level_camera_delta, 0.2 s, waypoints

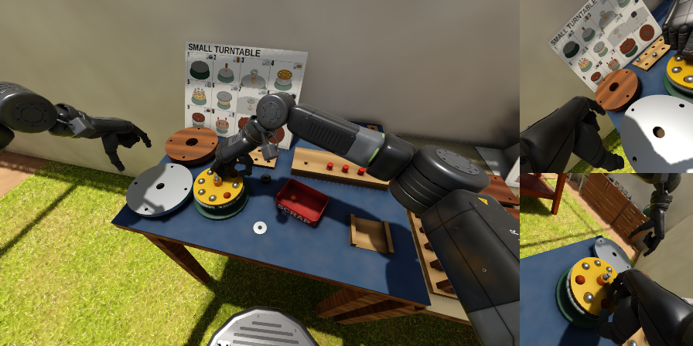R -79 409 342, -4 100 0, -100 -4 -3, 14, tips 18 26 106, 17 67 108, 6 43 74, -10 40 66, -22 39 59. L -350 362 382, 0 100 0, -39 0 -92, 56, tips 15 2 125, 15 -95 125, 7 -43 75, -10 -41 66, -21 -39 60. Base. Head 6 40. Camera 464, -1 76 65, 100 1 0

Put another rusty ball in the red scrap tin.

R500505500500500500500i500500500m500500500r500500499l500500500 L500500500500500500501t500500500i500500501m500500500r500500500l500500500 B500500500
